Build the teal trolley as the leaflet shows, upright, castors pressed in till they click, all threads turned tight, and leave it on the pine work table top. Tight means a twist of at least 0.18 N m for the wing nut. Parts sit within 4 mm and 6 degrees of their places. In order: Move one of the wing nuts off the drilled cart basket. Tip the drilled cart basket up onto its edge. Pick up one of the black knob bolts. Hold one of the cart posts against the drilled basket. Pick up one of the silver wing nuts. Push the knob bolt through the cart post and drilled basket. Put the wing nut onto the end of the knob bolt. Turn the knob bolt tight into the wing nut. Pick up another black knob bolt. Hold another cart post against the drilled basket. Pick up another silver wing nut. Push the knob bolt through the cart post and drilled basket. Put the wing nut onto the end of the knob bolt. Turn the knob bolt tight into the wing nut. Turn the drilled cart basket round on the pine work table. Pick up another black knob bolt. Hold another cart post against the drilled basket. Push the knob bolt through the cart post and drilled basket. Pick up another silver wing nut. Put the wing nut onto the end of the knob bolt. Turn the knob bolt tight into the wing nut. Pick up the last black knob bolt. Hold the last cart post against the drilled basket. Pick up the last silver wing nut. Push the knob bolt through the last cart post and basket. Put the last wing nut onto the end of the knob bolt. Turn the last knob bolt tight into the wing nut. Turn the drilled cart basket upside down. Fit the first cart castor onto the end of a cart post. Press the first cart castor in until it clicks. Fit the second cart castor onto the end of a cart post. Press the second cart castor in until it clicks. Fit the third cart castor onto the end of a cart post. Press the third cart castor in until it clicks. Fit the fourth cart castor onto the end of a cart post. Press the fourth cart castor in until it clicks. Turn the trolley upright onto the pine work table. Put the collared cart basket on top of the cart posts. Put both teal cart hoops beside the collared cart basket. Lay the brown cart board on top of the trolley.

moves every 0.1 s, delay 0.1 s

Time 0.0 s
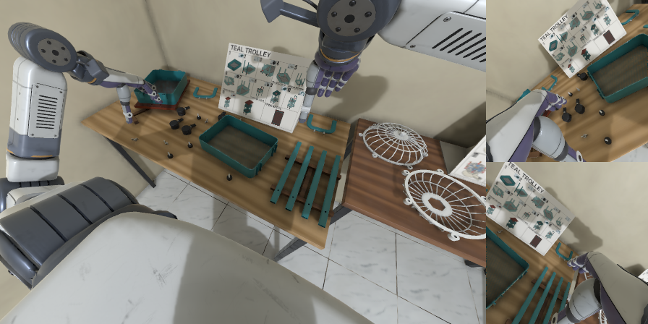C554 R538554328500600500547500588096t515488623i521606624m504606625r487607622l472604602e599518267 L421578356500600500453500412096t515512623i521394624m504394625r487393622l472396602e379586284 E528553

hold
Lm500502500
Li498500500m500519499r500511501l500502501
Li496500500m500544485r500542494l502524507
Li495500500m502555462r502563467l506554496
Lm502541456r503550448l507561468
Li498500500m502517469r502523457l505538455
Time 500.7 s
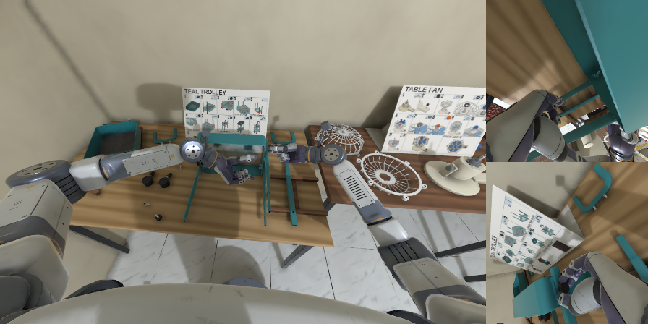C550 R528615362400501508506571570014t516532624i524561625m506561625r490543556l478542551e600615263 L508615336600504502504400505070t515511623i516395624m505456580r490460566l479461559e390579295 E505549

Lm501500495
L497498501500500501500t500484501i499511501
L492494504501500503500i499512501
L484488508502499506500t500486500i500512500
L476483513503498510500t500488500i500511500
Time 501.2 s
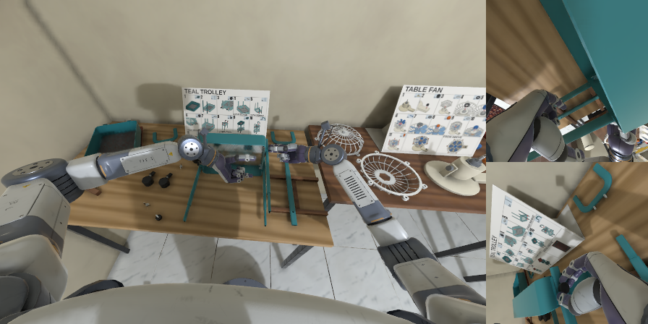C550 R528615362400501508506571570014t516532624i524561625m506561625r490543556l478542551e600615263 L505614338600508503507400504051t515498624i515407626m506457574r490460566l479461559e389578295 E505549

L469480516504498513500t500485500i500512500
L466480517505498516500t500485500i500512500
L468484515505498517500t500489500i500512500
L470490513505497517500t500491500i500512500
L472496509506497517500t500492500i500512500
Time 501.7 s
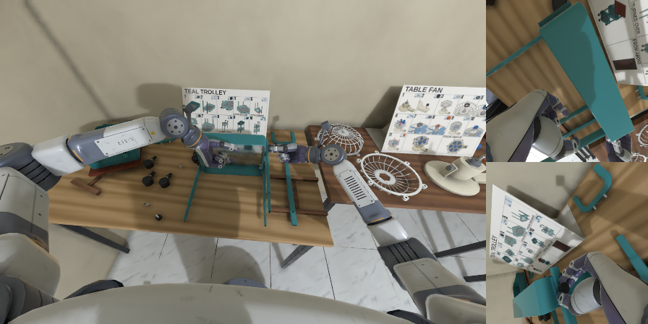C550 R528615362400501508506571571014t516532624i524561625m506561625r490543556l478542551e600615263 L487605347593536510537407496021t515478624i515427626m506457574r490460566l479461559e384564295 E505549

L475502506506498517500t500491500i500508500
L476506503505498516500t500497500i500506500
L476508500505497517500t500497500i500504500e497489499
L476508499506497517500t500498499i500505499e499489500
L475509498505497517500t500498500i500501500
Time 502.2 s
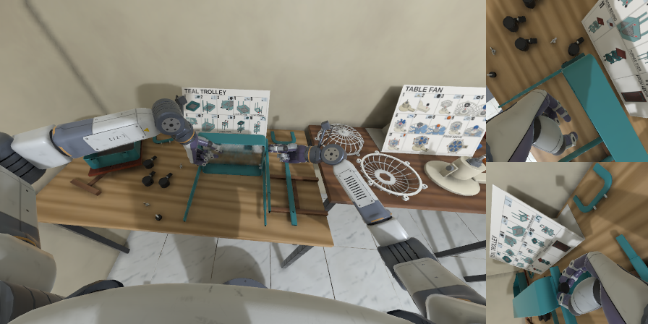C550 R528615362400501508506571571014t516532624i524560625m506561625r490543556l478542551e600615263 L474608348578560518562422490009t515471624i515437626m506457574r490460566l479461559e383559294 E505549

L473508498505497517500
L470507499505497517500
L468505501505497516500
L465505504505497516500
L465506507505498517500
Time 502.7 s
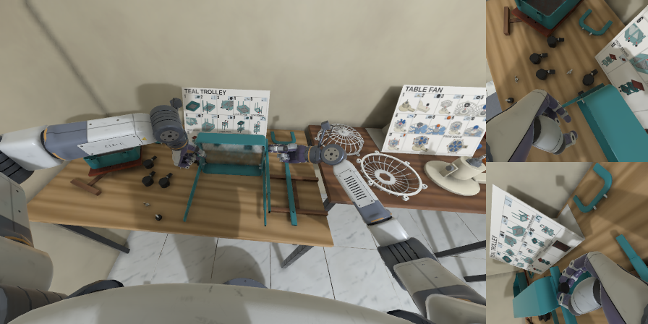C550 R528615362400501508506571571014t515532624i524560625m506561625r490543556l478542551e600615263 L457613349555578528583446488007t515469624i515437626m506457574r490460566l479461559e381556292 E505549

L465508510506498517500
L465513513506497517500
L465518516505497517500
L469523519505497517500e506504507
L471529522506497517500e512507512
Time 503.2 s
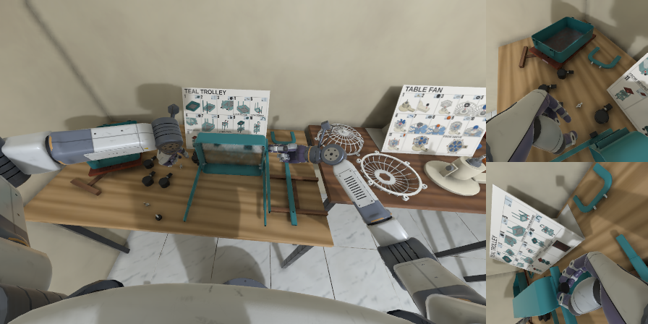C550 R528615362400501508506571571014t515532624i524560625m506561625r490543556l478542551e600615263 L437620356527588538596476488007t515469624i515437626m506457574r490460566l479461559e380557291 E505549

L475531522505497515500
L479533520504498513500
L485531515504498510500
R499500500 L491527509502499506500
L496520504501500503500
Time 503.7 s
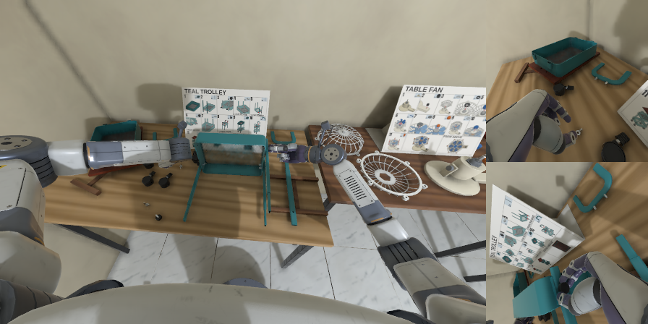C550 R528615362400501508506571571014t515532624i524560625m506561625r490543556l478542551e600615263 L424637366503589546600501491007t515469624i515437626m506457574r490460566l479461559e387564298 E505549

L498514501
L500507500
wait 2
L500500500
hold
L500501500
L500503500
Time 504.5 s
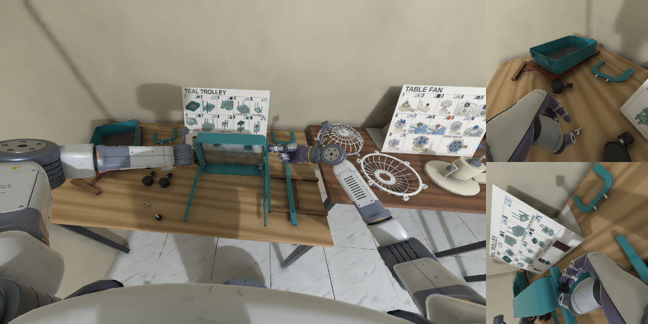C550 R528615362400501508506571571014t515532624i524560625m506561625r490543556l478542551e600615263 L424641367503589546600502491007t515469624i515437626m506457574r490460566l479461559e388565298 E505549

L500506500
L500509500
L499512500
L499513500
L500512500
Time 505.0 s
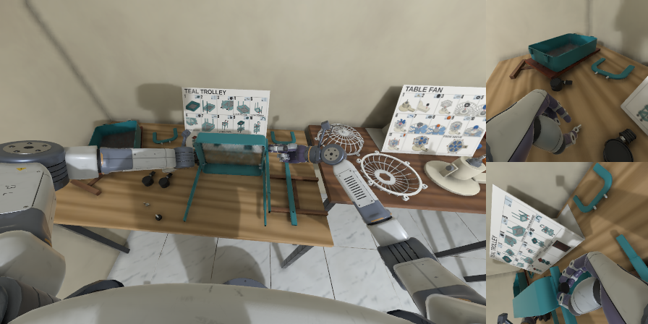C550 R528615362400501508506571571014t515532624i524560625m506561625r490543556l478542551e600615263 L424646367503589546600502491007t515469624i515437626m506457574r490460566l479461559e389568299 E505549

L500512500
L500510500
L500507500
Rt501513496i499496499m500495499 L500504500
hold
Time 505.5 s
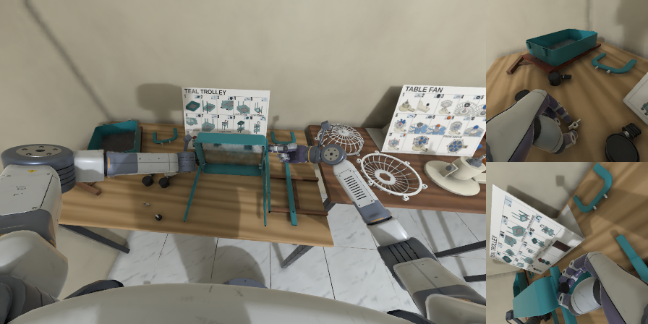C550 R528615362400501508506571571014t515532624i524560625m506561625r490543556l478542551e600615263 L424651367503589546600502491007t515469624i515437626m506457574r490460566l479461559e391570299 E505549

hold
L499501500t500495500i501506500
hold
Li501506500
Lt499495500i500506500
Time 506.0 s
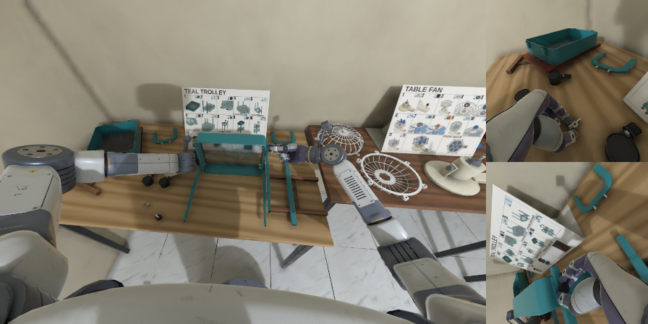C550 R528615362400501508506571571014t515533624i524561625m507562626r490543556l478542551e600615263 L424651367503588547600502490002t516466625i516441626m506457574r490460566l479461559e391570299 E505549

Lt499495500i500506500
Lt499495500i500506499
Lt499494499
Li501506498
Lt500490496i502509497m500500497r500500497l500500498
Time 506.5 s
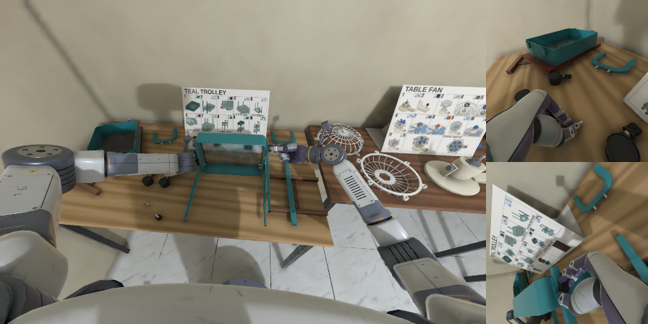C550 R528615362400501508506571571014t515533624i524561625m507562626r490543556l478542551e600615263 L424651367503588547600502491000t516462625i516447626m506457574r490460566l479461559e391570299 E505549

Li502510497l501500497
Li501508497m500500497r500500497
L500499500t500494498i500503499m500500497r500500497l501499498
Rt502512496m499494497 L500496500i500503499m500500497r500500497l500500498
L500491501m500500497r500499498l500499498
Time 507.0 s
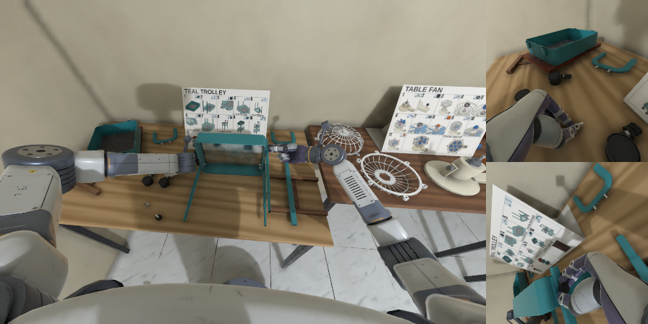C550 R528615362400501508506571571014t515533624i524561625m507562626r490543556l478542551e600615263 L424651367503589546600502491000t515462624i516448626m506457570r490460562l479461556e391570299 E505549

L500485500i501505498
R499500499501499500500 L500482500
R498500497502499500500 L500482500
R498500496503500500500 L500484501
R498500495504500500500 L499489500
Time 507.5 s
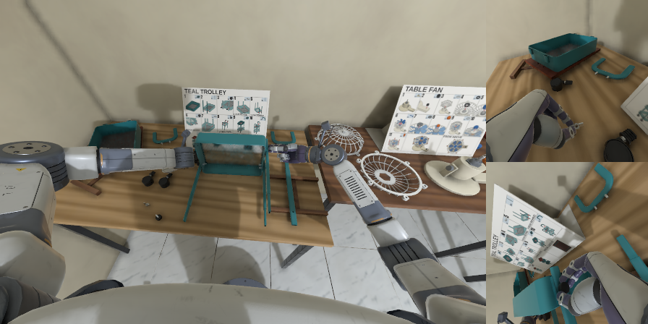C550 R528615362400501507505570572014t516533624i524561625m506561625r490543556l478542551e600615263 L424643367503589546600502491000t515462624i517447626m506457567r490459560l479460554e389567298 E505549

R499500494504500500500 L499494500
R499500493504500500500
R499500493504500499500
R499500494504500499500 L500500500
R499500495504500500500
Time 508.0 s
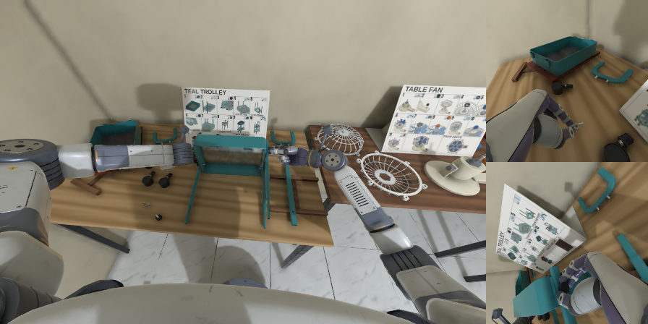C550 R528615358400501507506564577014t516533624i524561625m506561625r490543556l478542551e601617259 L424640367503589546600502491000t515462624i517447626m506457567r490459560l479460554e388565298 E505549

R499500497t500511497i499494499
R499499499502500500500
hold
hold
L503498495499502499500t502495499m500500501l500500501
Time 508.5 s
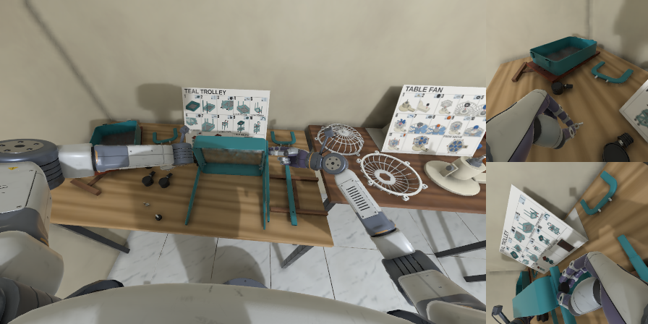C550 R528615357400501508507560580014t516532624i524561626m506561625r490543556l478542551e602617257 L424640367503589546600502491000t515462624i517447626m506457567r490459560l479460554e388565298 E505549

L508497490498504499500
L515494482496508498500
L520492475493511497500
L524490470491513496500e492489494
L527488468491515496500
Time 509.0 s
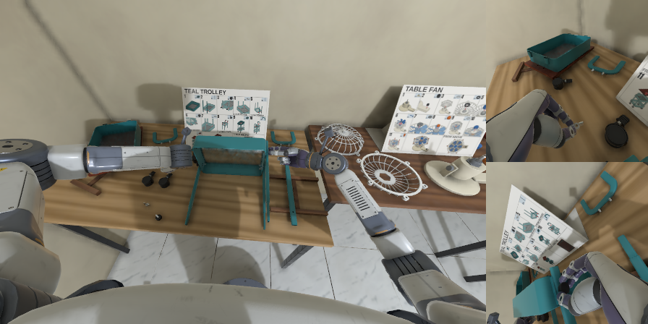C550 R528614357400501508507560580014t516532624i524561626m506561625r490543556l478542551e602617257 L430638359510591540598498480000t516461625i517447626m506457568r490459560l479460555e385563296 E505549

L528487468490515495500
L528487470490514494500t501494498i501506498m500500499l500500499
L528487471490513494500t501493498i501507498r499499499
L528487473489513494500t501492497i501508497m500499498r499499498l500500498
L528486476489512493500t501491497i501509497m500499498r500499498l500499498
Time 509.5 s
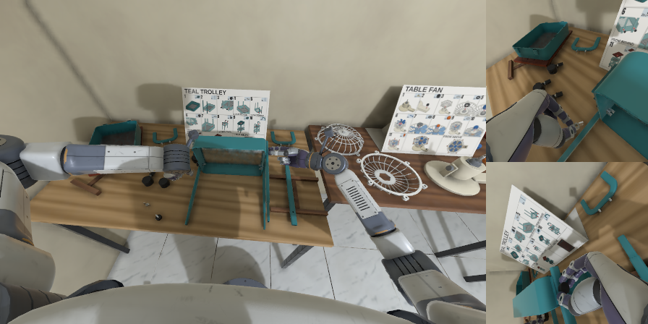C550 R528614357400501508507560580014t516532624i524561626m506561625r490543556l478542551e602618257 L446631342527595519588484456000t516461625i517447626m506457568r490459560l478460554e382559293 E505549

L527487479489511492500i501510497m500500497r500499498
L526487482488511490500m500500497r500499498l500499498
L525488484488510489500m500499498r500499498
L523489486489509489500e501493501
L522489489489508488500e500496500
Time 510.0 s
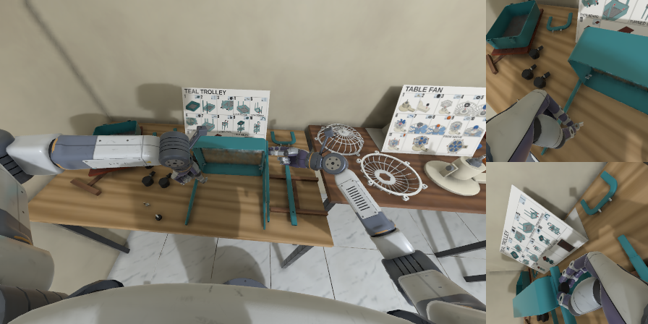C550 R528614357400501508507560580014t516532624i524561626m506561625r490543556l478542551e602618257 L463623328544589489572457445000t516461624i516448626m506455563r490457557l478458551e382555294 E505549

L521489492489506486500e498500498
L519491493490505485500
L518491495491504485500
L516491497492503484500t502492498i501507498
L513492499494502483500t502493498i501506498
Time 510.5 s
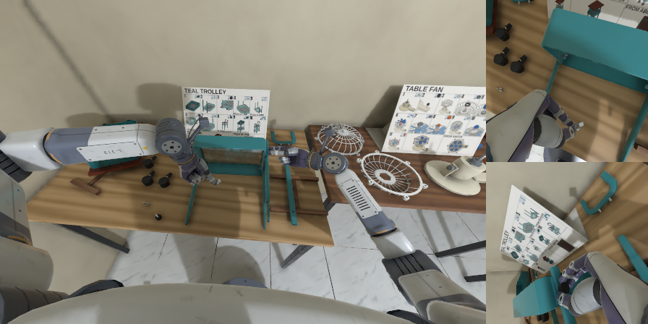C550 R528614357400501508507560580014t516532624i524561626m506561625r490543556l478542551e602617257 L475616324563571469551431449000t516461624i516448626m506455563r490457556l478458551e381556292 E505549

L511492499495500483500i501505499m500501501r500501501l501501501
L511492500496499482500t501493498i501504499m500501502r500501502l501501502
L510493501497498482500t500494498m500501503
L508493501499497482500r500500502l500500502
L506493500500497482500i501506498m500500502
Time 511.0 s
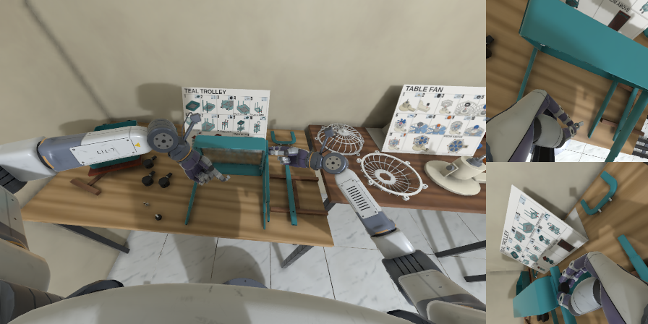C550 R528614357400501508507560580014t516532624i524561626m506561625r490543556l478542551e602617257 L481612323581547465529416454000t516461625i517447626m506456565r490458558l479459553e377560288 E505549

L505493500501496482500t501493498i501507498
L505494501501495483500t501492497m500500499r500500499l501500500
L505495501502495484500t502491497i501508497l501500499
L504495501503494483500t501492497m500500498r500500498l500500498e494506487
L504494501503494483500t501493498i500507498
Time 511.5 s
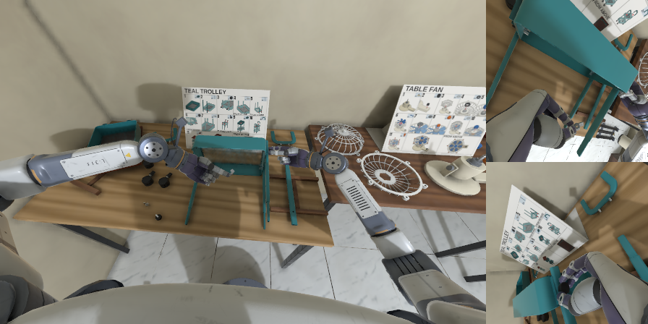C550 R528614357400501508507560580014t516532624i524561626m506561625r490543556l478542551e602617257 L485607324594519472504411454000t516461624i517448626m506456566r490458559l479459554e372565280 E505549

Rt499511497i499494498 L503495501504493484500
L504495501505492485500t501494498i501507498
L504496501505492485500t501493498i501508498
R499500499 L505496502505492485500t501494498i501507498r500500501l501500501
L505497502505491485500i501505498m500500501
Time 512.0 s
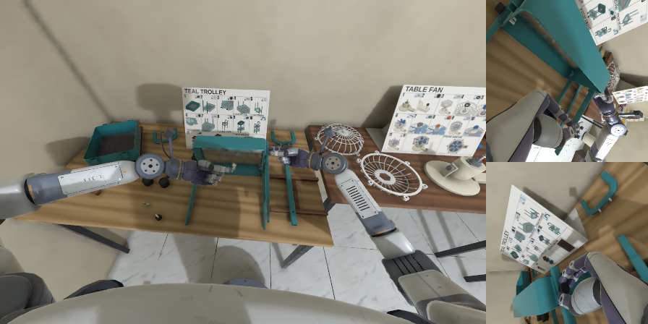C550 R528614357400501508506560580014t514532624i524560625m506561625r490543556l478542551e602617257 L488603325598491485484417446000t516461624i516448626m506456565r490458557l478459552e370570273 E505549

L507498502505491485500t501495499m500500502r500500502l501500502
L508500504505490486500
Rt502512497 L510503507504489488500t501493498i500503499m500500502
L513507510502487489500
L517513514499486492500
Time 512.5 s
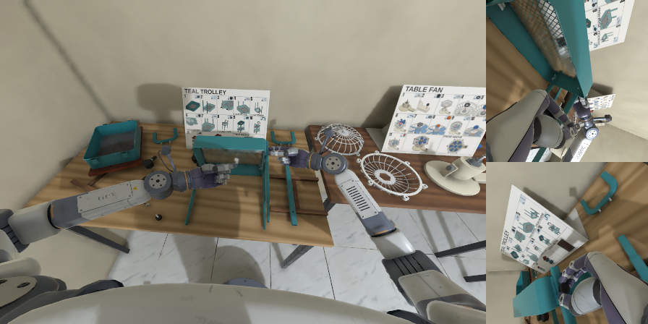C550 R528614357400501508507560580014t514532624i524560625m506561625r490543556l478542551e602618257 L492602328594467500475428435000t516464625i517450625m506456567r490458560l479459554e373588267 E505549

L520518517497487496500
L522523520494488501500t501491497e521504532
L521527522492489505500t501490497i501504499m500500499e521495538
L518525522492491507500t501489496i501505498m500500498r499500499l500500499
L515519521493494507500i501507498m500500497r499500498l500500498
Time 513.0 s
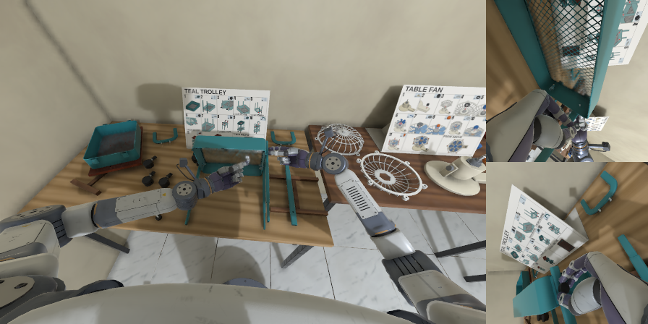C550 R528614357400501508506560580014t515532624i524560625m506561625r490543556l478542551e602618257 L502613339590464525487425435000t516462625i517449625m506456568r490458560l479459554e384596278 E505549

L512510520495497505500i501509497r500499497
L509503520497498503500m500499498l500499498
L507500519499499501500t501494498m500499498
L506498516t501496499i501505498m500499500l501500500
L504497512m500501502r500501502l501501502
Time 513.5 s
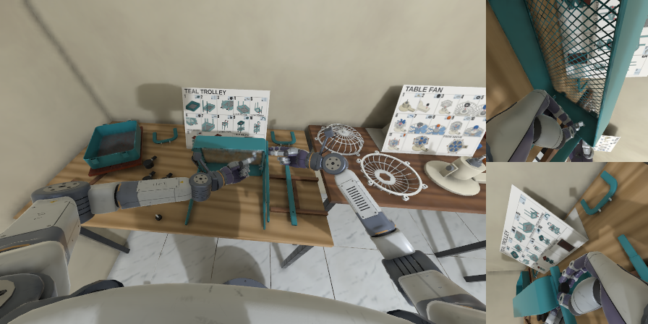C550 R528614357400501508506560580014t515532624i524560625m506561625r490543556l478542551e602618256 L509618351590473533497420441000t516461624i516448626m506455564r490457557l478458551e392592290 E505549

L502498508m500501503
Lm500501503r500501503l500501502
Ri498494498m501495499 L500500501
hold
hold
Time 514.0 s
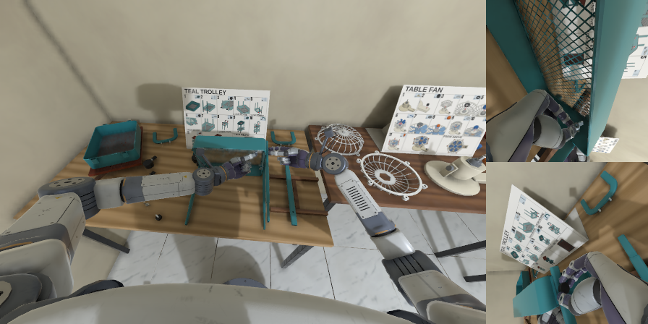C550 R528614357400501508506560580014t515532624i524560625m506561625r490543556l478542551e602618256 L510618354590473533497420441000t517461624i517447626m506456567r490459560l479460554e394591293 E505549

R499500500 L501500500
L503500500501500501500
L506499501501500502500
L508499501501500502500
L508500501501500502500
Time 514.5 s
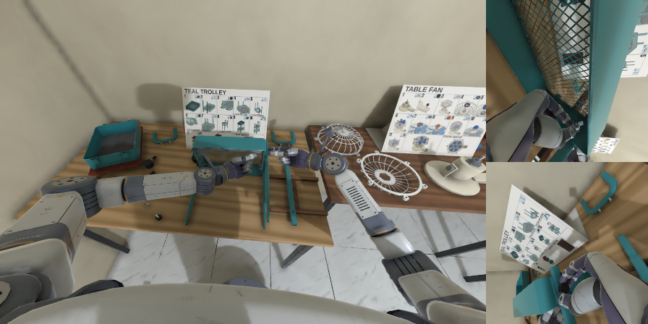C550 R528614357400501508506560580014t515532624i523561625m507562626r490543556l478542551e602618257 L512617355591474532499420440000t517461624i517447626m506456567r490459560l479460554e396590295 E505549

L507500501501500502500
L505500500
L503500500
hold
hold
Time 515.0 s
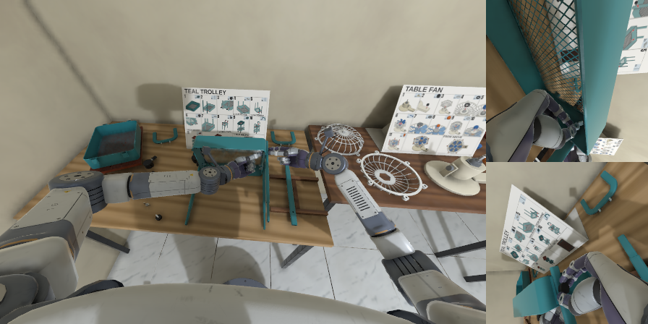C550 R528614357400501508506560580014t515532624i523561625m507562626r490543556l478542551e602618257 L515618355591476532500421439000t517461624i517447626m506456567r490459560l479460554e398590297 E505549

hold
hold
Rt503511497m499494497
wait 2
L499499499
L499499499501499500500
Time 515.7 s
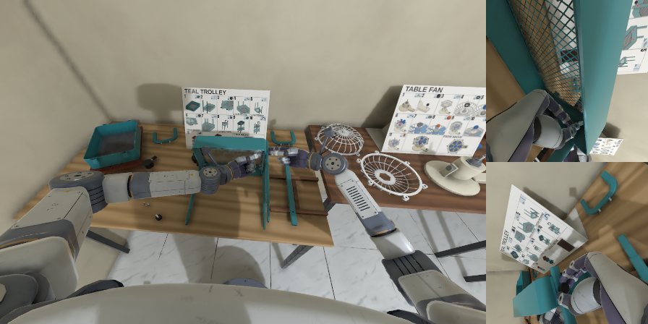C550 R528614357400501508506560580014t516532625i523561625m506561625r490543556l478542551e602618257 L515617355591475532500421439000t517461624i517447626m506456567r490459560l479460554e398590297 E505549

Rt500512497 L498499499
L498499499502499501500
Rt500510497i499495498m500497499 L497499499502498501500
Rt500509497 L498499499502498501500
L498499499502499501500
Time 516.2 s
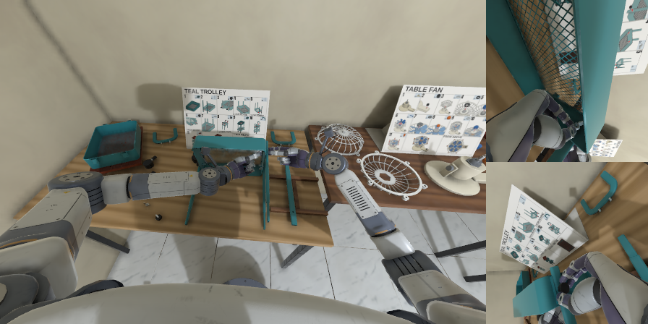C550 R528614357400501508506560580014t516532625i523561625m506561625r490543556l478542551e602618256 L514617355591476534502422437000t517461624i517447626m506456567r490459560l479460554e398590296 E505549

Rt500508498
L500500500501499500500
L502500500
L503500499
hold
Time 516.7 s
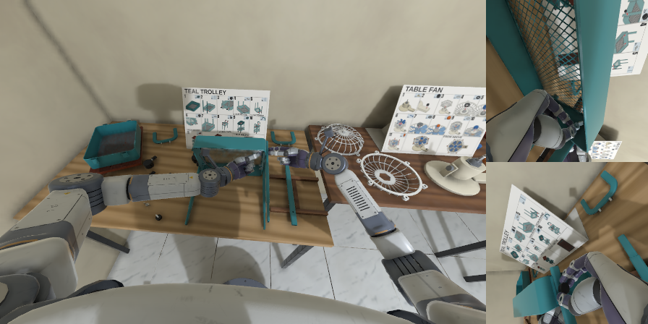C550 R528614357400501508506560580014t515532625i523561625m506561625r490543556l478542551e602618257 L514617354591476535504424435000t517461624i517447626m506456567r490459560l479460554e398591296 E505549

L502500500
hold
hold
hold
hold
L500500501500500501500
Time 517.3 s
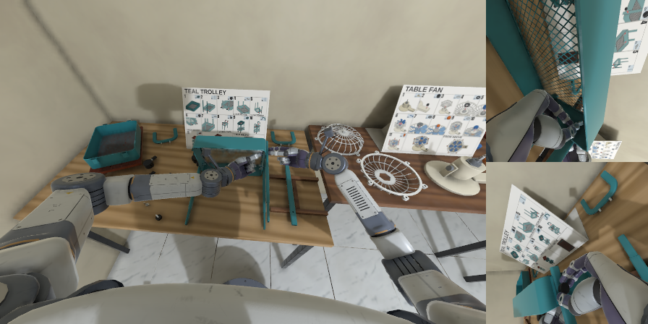C550 R528614357400501508506560580014t515532625i523561625m506561625r490543556l478542551e602618257 L515617354591476535504424435000t517461624i517447626m506456567r490459560l479460554e399591296 E505549

L500501501
L500502501
Ri500496499 L500502501499501500500
hold
L500500501
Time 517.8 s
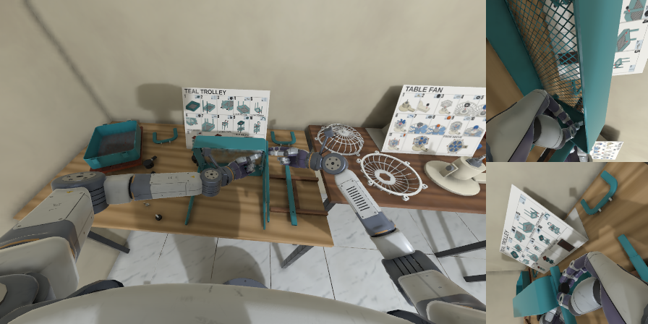C550 R528614357400501508506560580014t515532625i524561625m506561625r490543556l478542551e602618257 L515617355591477534504424436000t517461624i517447626m506456567r490459560l479460554e399591297 E505549

hold
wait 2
L500500500501500500500
L501500500t500495499l500500501
L502500500
L503500500
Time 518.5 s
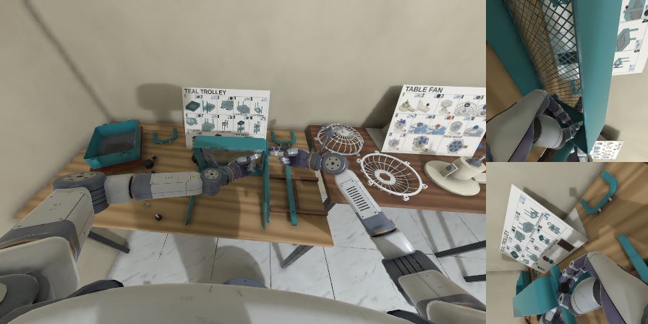C550 R528614357400501508506560580014t515532625i524561625m506561625r490543556l478542551e602618257 L515617355591476534504424435000t516461624i517447626m506456567r490459560l478460555e399591297 E505549

L503500500
L503500499
hold
L501500500
L501500500
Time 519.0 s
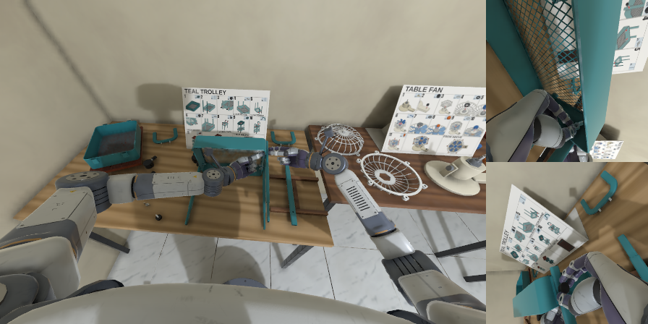C550 R528614357400501508506560580014t515532625i524561625m506561625r490543556l478542551e602618257 L516617355591476534504424435000t516461625i517447626m506456567r490459560l478460555e400591297 E505549

hold
Rt501510497i499495498m500495498
Rt501511497
R499500500498500500500t501512497i499494499
R499500500488500501500
R499500500476500502500
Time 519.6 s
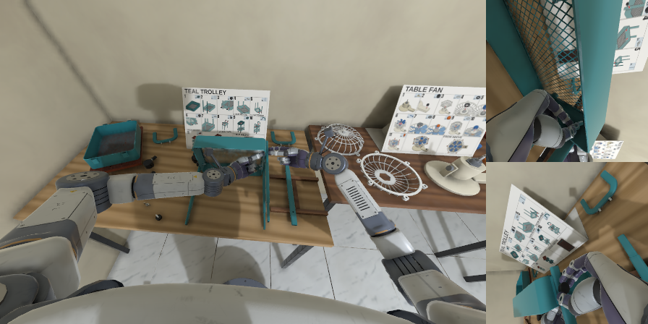C550 R528614357400501508506561579014t515532624i524561625m506561625r490543556l478542551e602617257 L517617355591476534504424435000t516461625i517447626m506456567r490459560l478460555e400591297 E505549

R499500500465500503500i498494498
R499500500457499503500
R499500500454499503500 Lt499493497i501506498l501500499
R499500500454500503500t502510497i499495498 Li501507498m500500499r500500499
R499500500454500503500t502512497i499494498m500494498 Lt499492497i501508498m500500498r499499498l500499498
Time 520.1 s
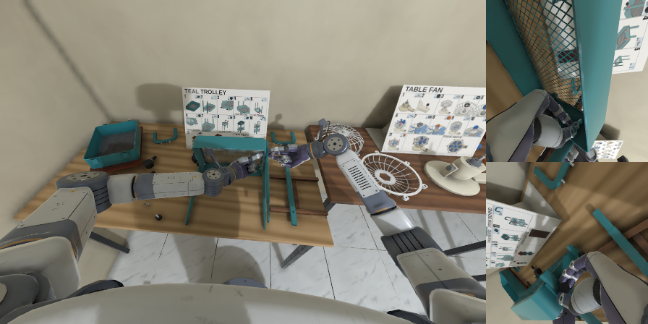C550 R528615357400500508502599516014t515532625i523560625m506562625r490543556l478542551e601607273 L517617355591476534504424435000t517461624i517447626m506456567r490459560l479460555e400591297 E505549

R499500500454499504500 Lt499491497i501509497
R499500500454499504500 Li501508497m500499498r500499498
R499499500455499503500t502512496 Lt499493498i501507498l500500499
R499499500461500503500 Lt499495499i501504499m500499500r500501500l501500500
R498500500471500502500 Lm500501502r500501501l501500501
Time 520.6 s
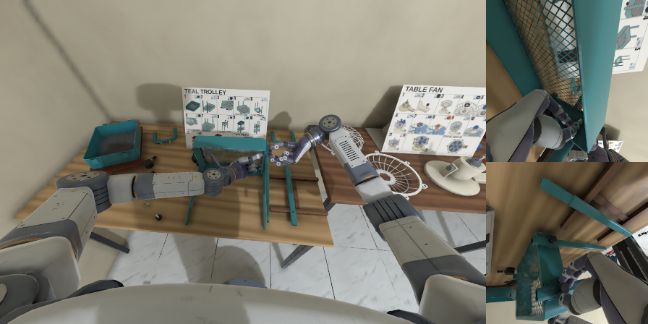C550 R528614357400501507496577437014t515532625i524560625m506561625r490543556l478542551e590598289 L517617355591476534504424435000t517462624i516448626m506455565r490457558l478459552e401591297 E505549

R499500500483500501500 Lr500501502
Lt499494498m500501502l500501502
hold
Rt502511497i499495499
Rt502508498i499496499m500496498
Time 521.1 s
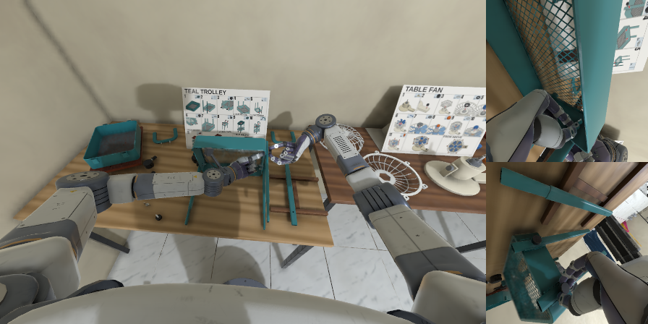C550 R528614357400501507495562422014t515532624i524560625m506561625r490543556l478542551e587597292 L517617355591476534504424435000t517462625i517448626m506456567r490459560l478460555e400591297 E505549

R499500500500499501500t501503499i500499499m500499499
R499500500502499501500t500499500i500501500m500501500
R499500500513499500500t500497500i500503500m500503500
R500501500525500498500t500495500i500505500m500505500
R500501500537500497500t500495500i500506500m500506500r500500503l500499504e525511478
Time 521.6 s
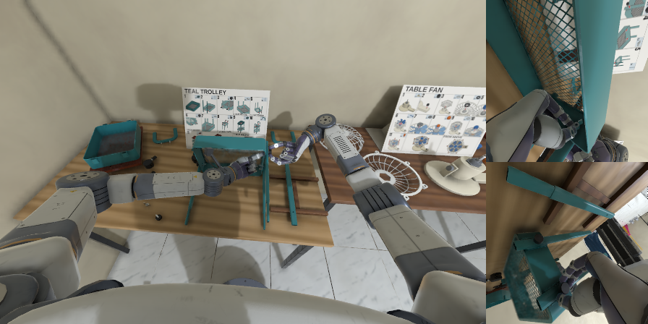C550 R528614357400500506496572431018t515529624i524563625m506563625r490543556l478542551e590598289 L517618355591476534504424435000t516462624i517448626m506456567r490459560l478460555e401591297 E505549

R500500500545500497500t500497500i500504500m500506501r500499504l500499503
R500500500548500497500m500505501r500498507l501498506
R501500500549500497500m500501500r500499504l501499503
R501500500549500497500t500501500m500499500r500501503l500500503
R501500500550501498500m500498500r500500502l500500502
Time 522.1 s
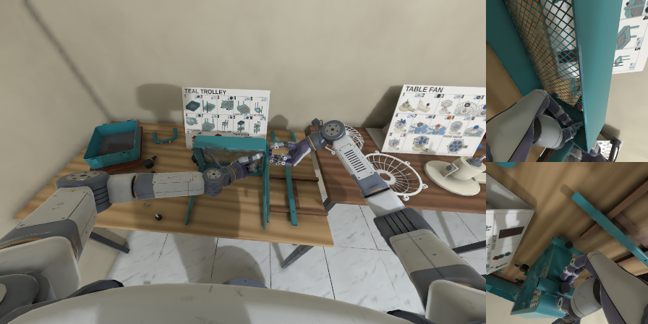C550 R527614357400500505500600500028t515526624i524567625m506570625r490541562l478539557e600605276 L517617355591476534504424435000t516462624i517448626m506456567r490459560l478460555e401591298 E505549

R501500500550501498500r500500502
R501500500549501497500
R501500500547501497500r500500501l501500501
R501501500545501498500r500499501
R500500500542500498500
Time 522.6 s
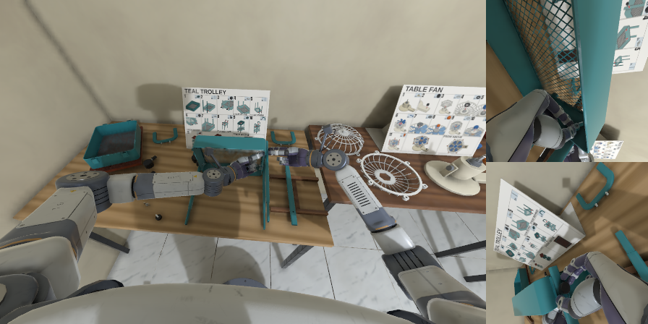C550 R528614357400501505505560580027t515527624i524569625m506568625r490541565l478539559e601617257 L517617355591476534504424435000t516461624i517447626m506456567r490459560l478460555e400591298 E505549

R500501501538501498500i500499500r500499501
R500501501537501499500e456525488
R500502500537500498500
R499502500537500498500
R499501500536500498500e462508509
